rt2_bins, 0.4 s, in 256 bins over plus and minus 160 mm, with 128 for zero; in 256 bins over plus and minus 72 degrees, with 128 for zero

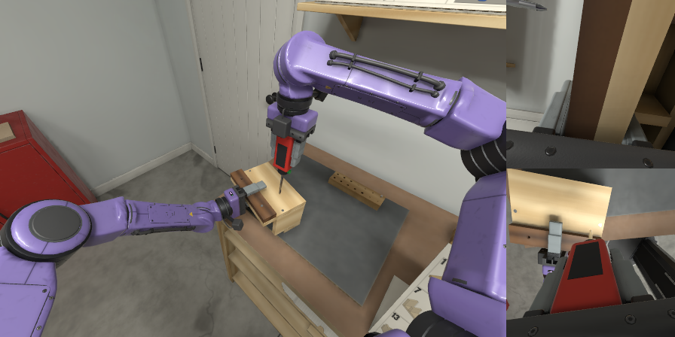R 477 -200 345, 0 1 -100, -82 -57 -1, 46. L 549 -166 145, 26 -97 0, 0 0 -100, 40. Base. Head -15 43. Camera 130 -21 656, 70 -20 -68, -27 -96 0

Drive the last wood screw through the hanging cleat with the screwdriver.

0 129 42 118 128 128 93 156 128 128 128 128 128 128 255 128 128 128 128 128
